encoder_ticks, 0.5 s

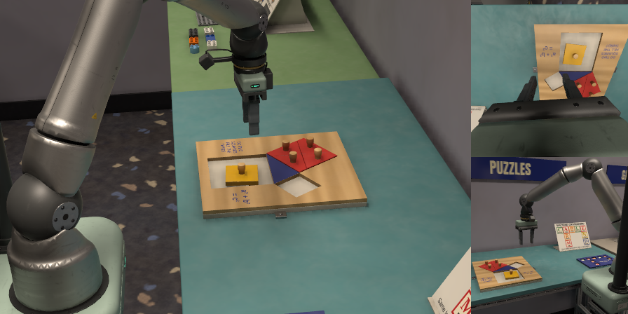R joints -42 28 6 96 -4 57 44, 409 383 184, 0 -1 -100, -9 100 -1, 52. Torso joints 519. Base. Camera 264 -1077 913, 7 87 -48, 99 -9 -3
1572,2368,2114,3135,2007,2694,2548,52,519,0,0,2048

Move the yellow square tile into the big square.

1497,2515,2118,3050,1985,2628,2610,40,519,0,0,2048
